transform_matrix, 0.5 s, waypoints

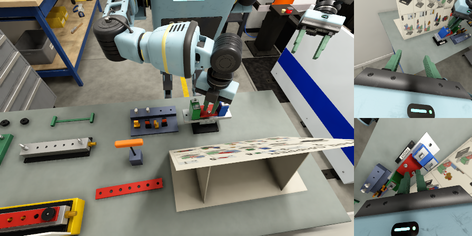R 526 -3 119, 0 -1 -100, 54 84 -1, 16. L 408 338 230, 64 -44 -64, -57 -82 0, 58. Base. Camera 858 -165 566, -56 9 -82, 12 99 2
right matrix: -0.841 0.541 -0.002 0.526 0.541 0.841 -0.007 -0.003 -0.002 -0.007 -1.000 0.119; gripper: 0.016
left matrix: 0.524 -0.567 0.635 0.408 -0.362 -0.823 -0.437 0.338 0.771 0.000 -0.637 0.230; gripper: 0.058
base: 0.000 0.000 0.000

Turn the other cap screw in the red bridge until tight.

right matrix: -0.931 -0.366 -0.001 0.526 -0.366 0.931 -0.011 -0.002 0.005 -0.010 -1.000 0.109
left matrix: 0.524 -0.567 0.635 0.408 -0.362 -0.823 -0.437 0.337 0.771 -0.001 -0.637 0.229
